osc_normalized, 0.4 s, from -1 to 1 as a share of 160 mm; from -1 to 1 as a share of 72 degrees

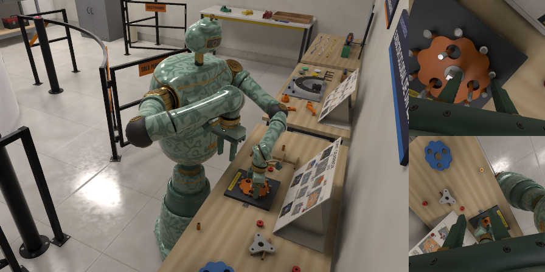R 402 -253 348, 1 0 -100, -100 6 -1, 42. L 423 -31 39, -1 -1 -100, 57 -82 0, 54. Base. Camera 877 -963 968, -53 65 -54, 76 65 4

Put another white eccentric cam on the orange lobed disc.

[0.000, 0.000, 0.000, 0.000, 0.000, 0.000, 0.25, 0.003, 0.006, 0.217, 0.000, 0.000, 0.000, 0.01, 0.000, 0.000, 0.000]
